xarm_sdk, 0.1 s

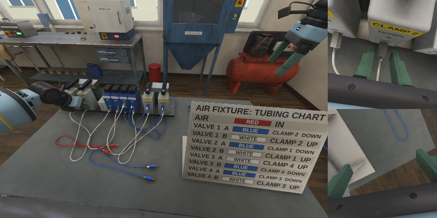R 622 -363 1190, 6 17 -98, 95 -31 0, 110. L 603 486 925, 53 -1 -85, -1 -100 0, 27. Base. Head 5 44. Camera 170 7 1369, 72 6 -69, 9 -100 0
right.set_servo_cartesian([621.7, -363.0, 1189.6, 179.9, -10.3, 72.3])
right.set_gripper_position(850)
left.set_servo_cartesian([602.7, 486.5, 924.9, 179.7, -31.7, -0.3])
left.set_gripper_position(205)
base.move(0.0, 0.0, 0.0)
head.move(5.0, 44.0)

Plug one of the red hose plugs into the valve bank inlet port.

right.set_servo_cartesian([621.2, -363.1, 1189.9, 179.8, -10.3, 72.3])
left.set_servo_cartesian([582.9, 484.8, 954.0, 179.6, -31.2, -0.7])
left.set_gripper_position(51)
base.move(0.1, 0.0, 0.0)
head.move(5.1, 43.9)
